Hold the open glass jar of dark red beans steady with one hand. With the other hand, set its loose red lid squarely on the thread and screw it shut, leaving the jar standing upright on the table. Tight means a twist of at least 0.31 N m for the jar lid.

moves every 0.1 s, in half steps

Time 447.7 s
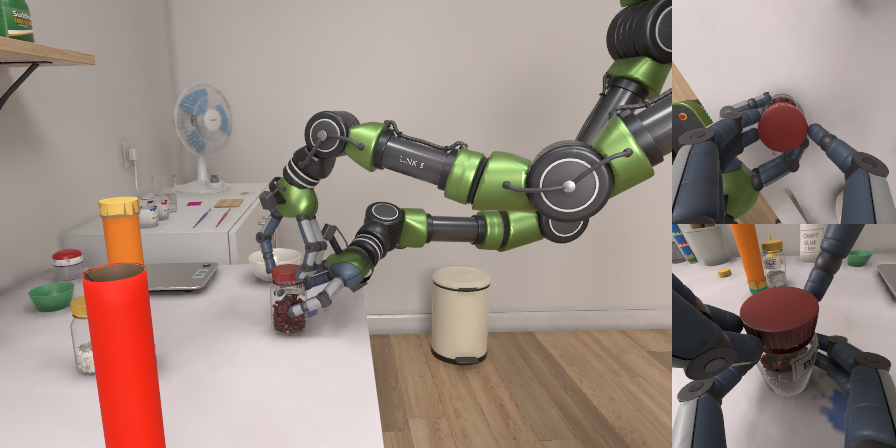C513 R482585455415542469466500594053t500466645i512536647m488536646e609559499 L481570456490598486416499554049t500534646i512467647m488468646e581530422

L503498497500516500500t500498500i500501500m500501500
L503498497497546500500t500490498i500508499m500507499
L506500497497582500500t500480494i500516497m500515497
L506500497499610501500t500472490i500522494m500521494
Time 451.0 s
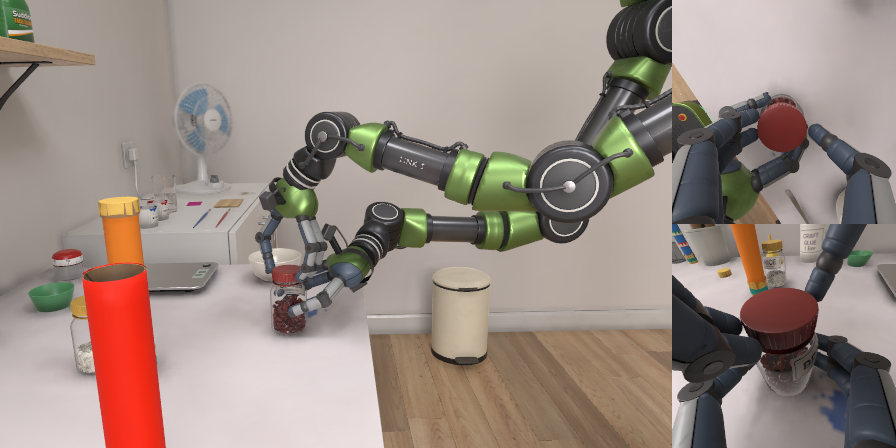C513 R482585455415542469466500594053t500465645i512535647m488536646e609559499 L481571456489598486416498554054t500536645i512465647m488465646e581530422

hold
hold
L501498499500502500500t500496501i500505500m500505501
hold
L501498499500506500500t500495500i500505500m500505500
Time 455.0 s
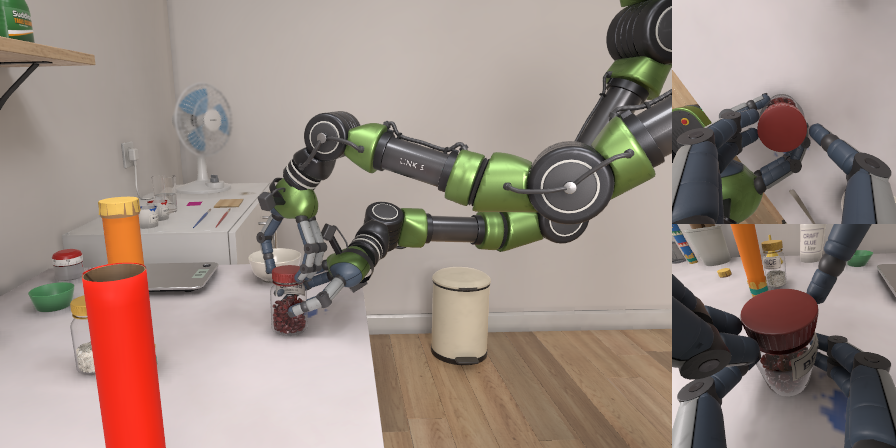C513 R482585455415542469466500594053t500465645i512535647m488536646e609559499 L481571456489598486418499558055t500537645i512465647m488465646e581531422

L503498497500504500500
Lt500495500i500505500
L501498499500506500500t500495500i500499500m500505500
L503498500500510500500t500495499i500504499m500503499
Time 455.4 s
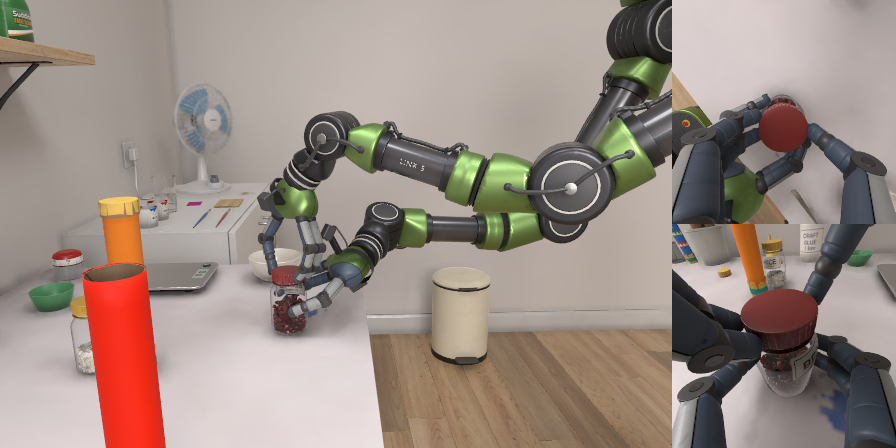C513 R482585455415543469466500594053t500465645i512535647m488536646e609559499 L481571456489598487419499559047t500533646i512468647m488469646e581531421

L503498500500520500500t500484496i500513497m500511498
L504500499500544500500t500475492i500522495m500519495
L504498499500568500500t500473490i500523494m500522494
L504498496499588501500t500473490i500524493m500523493
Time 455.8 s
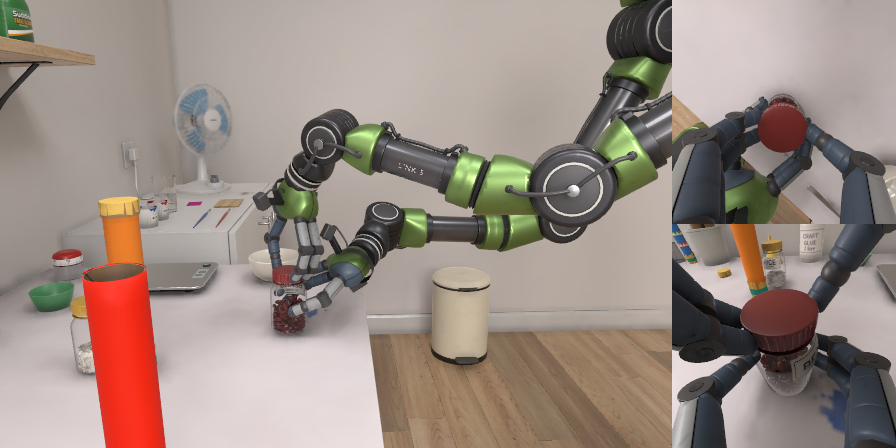C513 R482585455415542470466500594053t500465645i512535647m488536646e609559499 L481571456486598489437500578043t500530645i512469646m488470646e580531420

L503498497499596501500
L503498497501596501500
L503498497501588501500
L503496497501572501500
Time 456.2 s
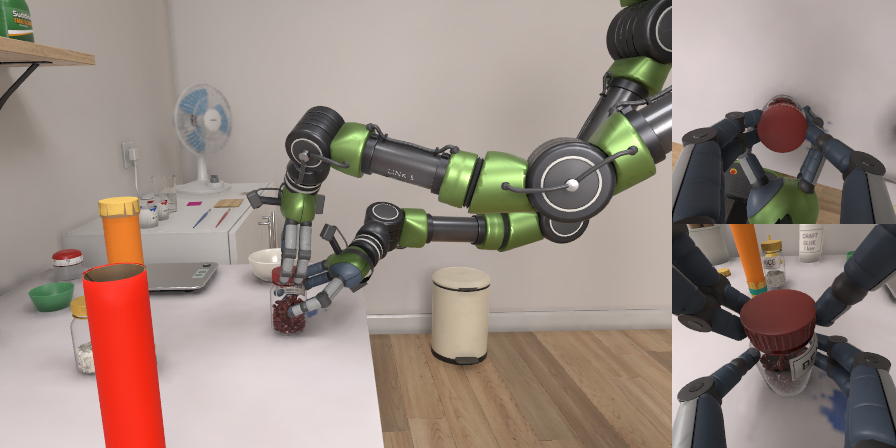C513 R481585455415542470467500594053t500465645i512535646m488536646e610559499 L481571456482598497482500598043t500530645i512469646m488470646e577529416

L503496497500556500500
Rt500529491i500477495m500477495 L503496500500536500500
L503496500
hold
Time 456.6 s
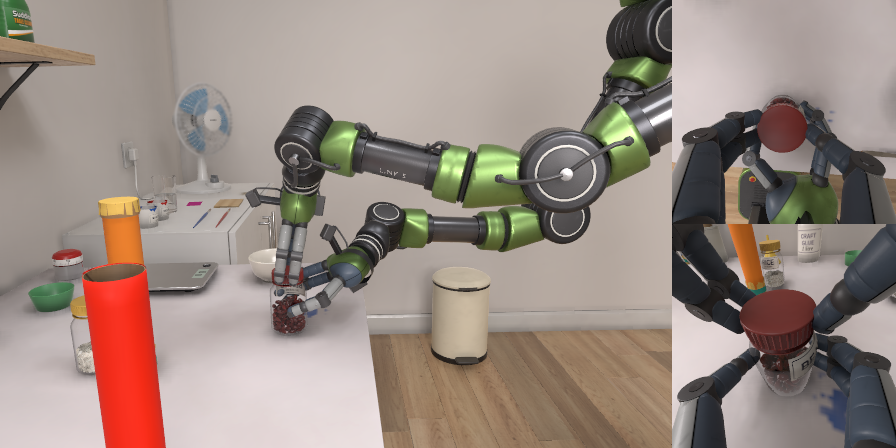C513 R481585456414542471468500595053t500465645i512535646m488536646e610559499 L481571456482598500500500600043t500530645i512469646m488470646e575525415

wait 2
Rt500522494i500483497m500482497 Lt500480494i500518496m500517496
Rt500508499i500494500m500494500 L503496500501500501500t500493498i500506499m500506499
Rt500499500i500501500m500501500 L503494500t500501500i500499500m500499500
Rt500498500i500502500m500502500 L503492500t500502500i500498500m500498500
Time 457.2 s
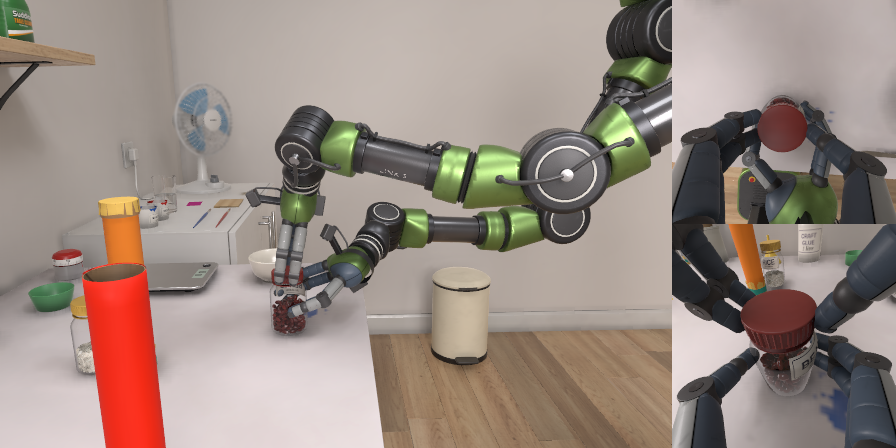C513 R482585455414543470467500595057t500463645i512537647m488538646e610559499 L481571456481598500500500600046t500531645i512467647m488469646e575526415

R507496502t500497500i500503500m500503500 L503480500500500500500t500503500i500497500m500497500
R515490505t500496500i500503500m500503500 L504466499t500504500i500497500m500496500
R534480512t500487500i500512500m500512500 L506444497503500503500t500513500i500488500m500487500
R555470520t500482500i500517500m500517500 L513430496504500507500t500516501i500486500m500481500
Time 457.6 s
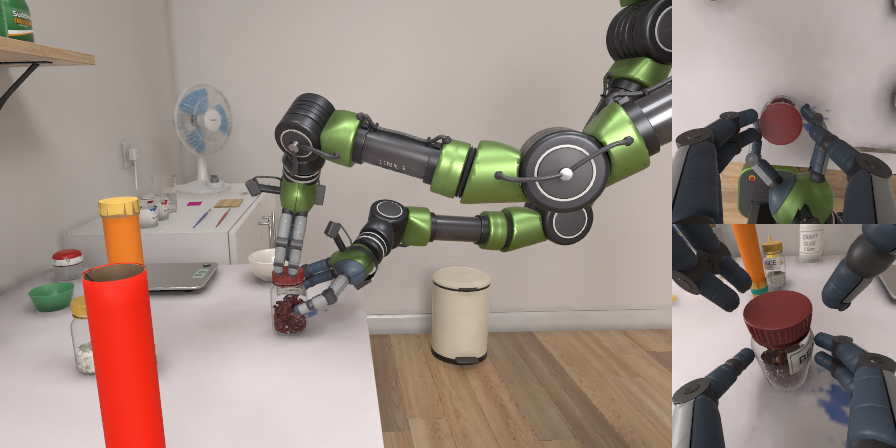C513 R484584456415542469466500594072t500455645i512544647m488544647e612560499 L481565456481598501500499600061t500539645i512461647m488461646e575525415

R577460526m500514500 L524422491507500519500m500487501
R590454530 L537420487511500529500t500507500m500494500
R590454530t500497500 L553430480515500539500t500502500
R581460527 L561442477516500543500
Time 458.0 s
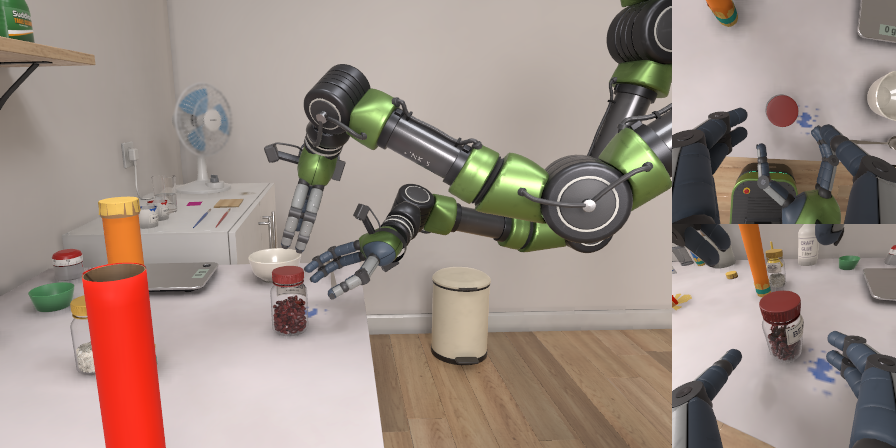C513 R498577461415542469466500594095t500444645i512555647m488555647e624565501 L486553454465594507500493600080t500549645i512452647m488452647e581534413

R560470520 L559460477513500537500
R541480514 L546474481509500527500
R521488508 L530486488507500516500
hold
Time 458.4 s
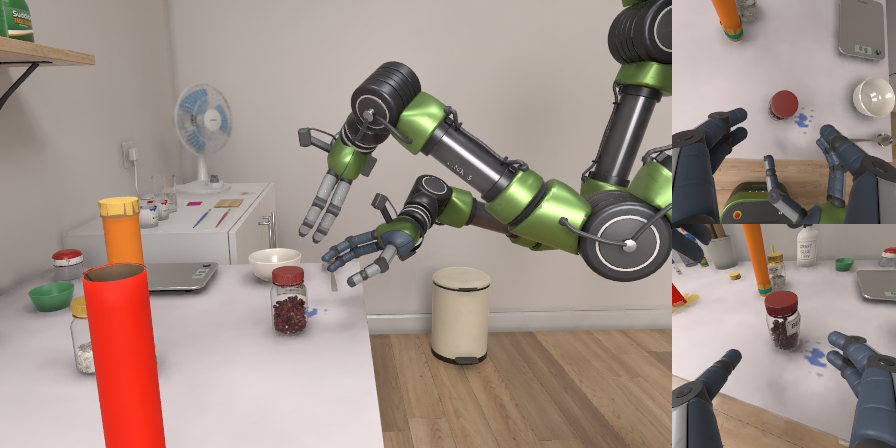C513 R504574463415542469466500594095t500443645i512556647m488555646e631567502 L493549451452587511502488599080t500549646i512452647m488452646e591546409

hold
hold
hold
hold
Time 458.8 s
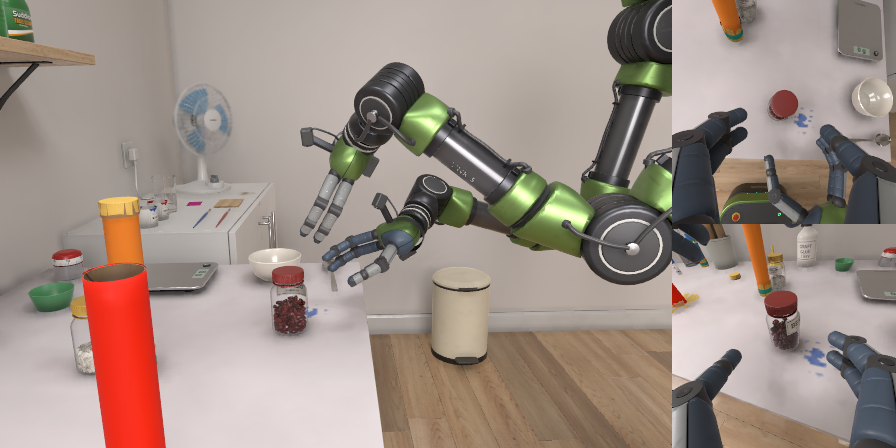C513 R504574464415542469466500594095t500443645i512556647m488555646e631567502 L493549451451586512502487599080t500549646i512452647m488452646e592547409

hold
hold
hold
hold
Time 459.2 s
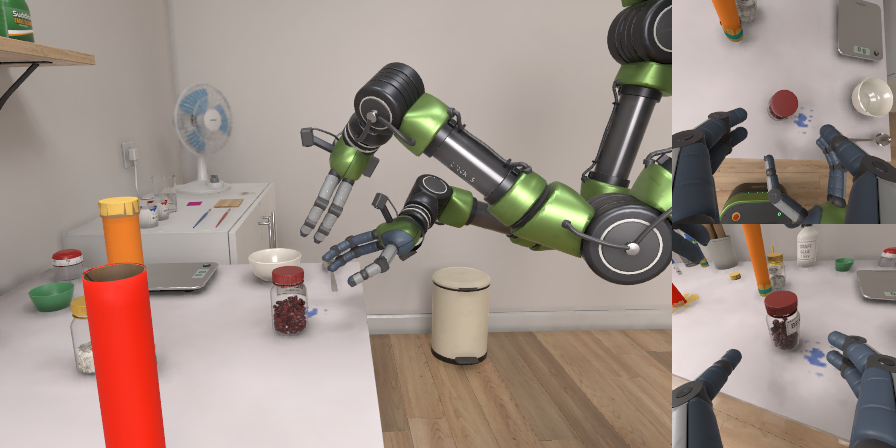C513 R504574464415542469466500594095t500443645i512556647m488555646e631567502 L493549451451586512502487599080t500549646i512452647m488452646e592547409

done
